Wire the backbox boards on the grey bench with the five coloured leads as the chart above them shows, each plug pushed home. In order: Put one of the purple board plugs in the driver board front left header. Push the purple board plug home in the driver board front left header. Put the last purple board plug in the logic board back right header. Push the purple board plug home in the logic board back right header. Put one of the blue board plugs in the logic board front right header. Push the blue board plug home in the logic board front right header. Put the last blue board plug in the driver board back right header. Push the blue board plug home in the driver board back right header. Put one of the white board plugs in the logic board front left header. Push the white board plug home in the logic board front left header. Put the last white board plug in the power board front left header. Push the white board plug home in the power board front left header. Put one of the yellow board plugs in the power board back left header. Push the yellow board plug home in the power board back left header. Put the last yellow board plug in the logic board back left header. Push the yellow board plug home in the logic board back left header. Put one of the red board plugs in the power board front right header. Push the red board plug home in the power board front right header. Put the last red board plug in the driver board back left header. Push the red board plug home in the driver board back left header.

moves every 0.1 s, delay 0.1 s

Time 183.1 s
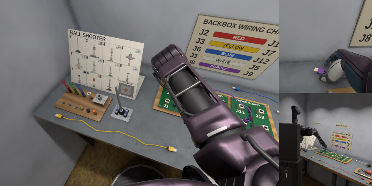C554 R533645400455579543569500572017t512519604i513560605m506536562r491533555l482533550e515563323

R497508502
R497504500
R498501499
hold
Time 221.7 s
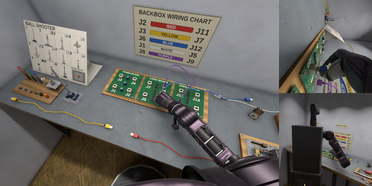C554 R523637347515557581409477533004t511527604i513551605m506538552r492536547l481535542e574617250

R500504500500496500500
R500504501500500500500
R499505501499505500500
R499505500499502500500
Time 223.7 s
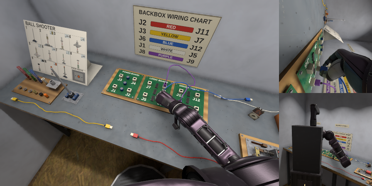C554 R523635347512557581408476531004t512527604i514551605m506538552r492536547l481535542e577615251

hold
hold
hold
R499500500499500498500
R499500500497499494500
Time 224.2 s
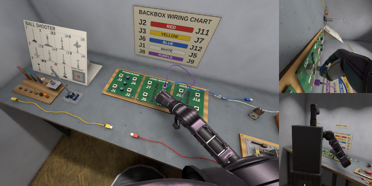C554 R523635347513557581408477531004t512527604i514551605m506538552r492536547l481535542e577615251

R499500500496499492500
R499500499496500492500
R499500499497500495500
R499501500
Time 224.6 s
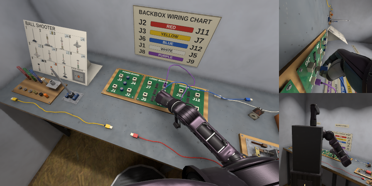C554 R523635347518560578406488531004t512527604i514551605m506538552r492536547l481535542e578615254

R499503500
R499503500500500499500
R499503499
R499503500
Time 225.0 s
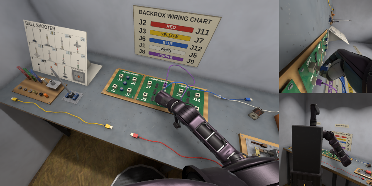C554 R523636347519560578406489531004t512527604i514551605m506538552r492536547l481535542e577615254

R499504500500501500500t502522491
R499503500500504500500
R499503499500502500500
R499502499500496500500
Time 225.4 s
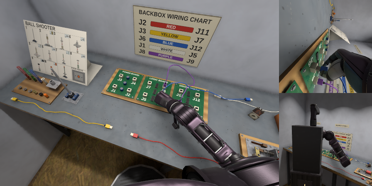C554 R523637347521560577407489534004t511528604i514551605m506538552r492536547l481535542e576616253

R500503500500496500500
R499503501500503500500
hold
R499504500500499500500
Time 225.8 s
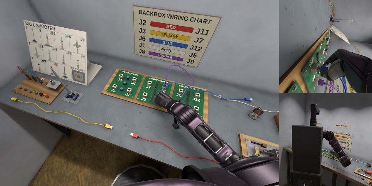C554 R523638347520560578406488533004t510528604i513551605m506538552r492536547l481535542e576616254

R501504500
R501505501500501500500
R500506501t506521492
R500506501499500499500
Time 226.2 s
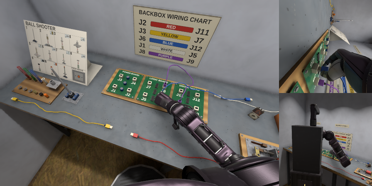C554 R523639347520559578406488533004t509528604i513551605m506538552r492536547l481535542e575616253

R501506501499498499500
R500501501500500500500
R500500501499500500500
hold
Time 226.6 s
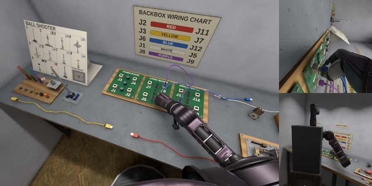C554 R523639347519559578406488532004t510528604i513551605m506538552r492536547l481535542e576616253

hold
hold
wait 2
R500502501499502500500
R500503502499505500500
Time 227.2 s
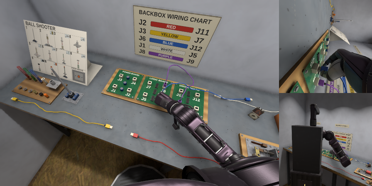C554 R523638347519559578406488532004t510528604i513551605m506538552r492536547l481535542e577615253

R500503501500501499500
R501504501500493499500
R501505501500496500500
R500505501499506500500
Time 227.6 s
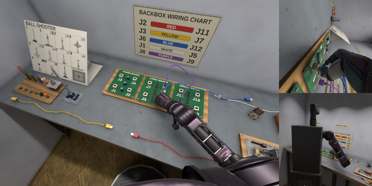C554 R524639347518559578406488531004t510528604i513551605m506538552r492536547l481535542e577615254

R500506501499506500500
R501507501499497499500
R502507501
R502507501499499500500t507520492
